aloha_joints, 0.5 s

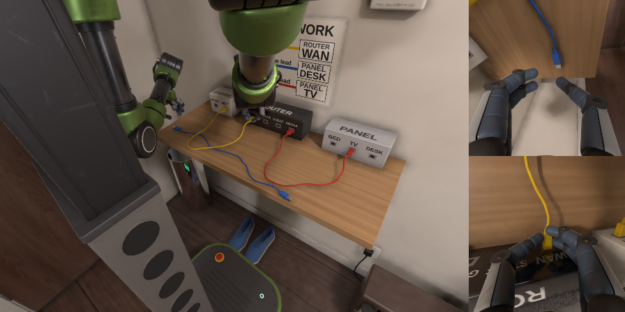R joints -44 39 48 -20 -104 -56, 506 188 872, -8 23 -97, -13 96 24, 6, tips 0 -13 143, 12 7 145, -12 14 147. L joints 34 -17 125 -34 -110 -53, 302 449 906, 30 26 -92, -93 28 -22, 28, tips 0 23 146, 12 -22 146, -12 -22 146. Torso joints 689. Base. Camera -143 -390 1419, 51 56 -65, 68 -73 -9
[0.595, -0.295, 2.173, -0.591, -1.924, -0.926, 0.22, 0.000, 0.023, 0.146, 0.012, -0.022, 0.146, -0.012, -0.022, 0.146, -0.775, 0.677, 0.840, -0.347, -1.812, -0.986, 0.05, 0.000, -0.013, 0.143, 0.012, 0.007, 0.145, -0.012, 0.014, 0.147, 0.689, 0.000, 0.000, 0.000]

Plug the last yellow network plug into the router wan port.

[0.593, -0.293, 2.171, -0.591, -1.925, -0.925, 0.22, 0.000, 0.023, 0.146, 0.012, -0.021, 0.146, -0.012, -0.021, 0.146, -0.776, 0.678, 0.838, -0.345, -1.815, -0.987, 0.25, 0.000, -0.024, 0.146, 0.012, 0.023, 0.146, -0.012, 0.024, 0.146, 0.689, 0.000, 0.000, 0.000]
